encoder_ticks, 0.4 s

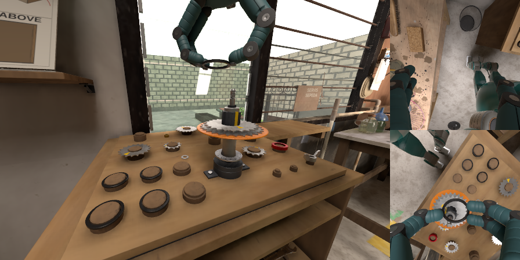R joints 116 84 -64 130 119 -92 45, 354 -184 215, -5 9 -100, 86 52 1, 34, tips 0 -26 129, 12 25 130, -12 25 130. L joints 60 137 -7 111 -39 102 -63, 301 367 361, 0 0 -100, 0 -100 0, 126, tips 0 75 145, 12 -74 147, -12 -74 147. Torso joints 404. Base. Head -30 16. Camera 180 -46 179, 83 -48 -27, -50 -87 0
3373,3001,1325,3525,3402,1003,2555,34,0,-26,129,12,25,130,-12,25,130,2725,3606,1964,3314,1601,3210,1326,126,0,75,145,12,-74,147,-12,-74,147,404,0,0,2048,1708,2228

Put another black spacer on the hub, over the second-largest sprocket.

3284,3103,1314,3520,3370,1039,2418,19,0,-24,128,12,23,129,-12,22,129,2724,3607,1965,3313,1601,3211,1325,126,0,75,145,12,-74,147,-12,-74,147,404,0,0,2048,1708,2228
